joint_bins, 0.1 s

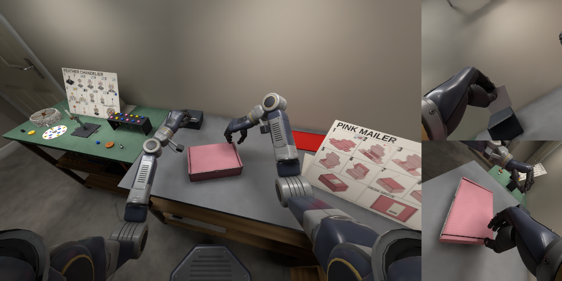R joints 12 52 -18 69 52 -102 -59, 562 -113 935, 0 1 -100, 20 98 1, 24, tips 15 27 124, 21 66 126, 4 67 125, -12 67 122, -27 69 109. L joints 17 25 -20 80 87 -24 -72, 673 108 987, 76 -42 -49, -45 20 -87, 0, tips 15 -41 123, 20 -52 126, 4 -51 126, -12 -46 121, -27 -49 109. Torso joints 562. Base. Head 0 47. Camera 114 0 1423, 68 0 -73, 0 -100 0

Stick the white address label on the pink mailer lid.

128 128 128 128 128 128 128 66 128 128 128 128 128 128 128 128 128 128 128 128 128 128 128 117 115 130 143 89 142 162 0 128 128 128 128 128 128 128 128 128 128 128 128 128 128 128 128 128 128 128 128 128
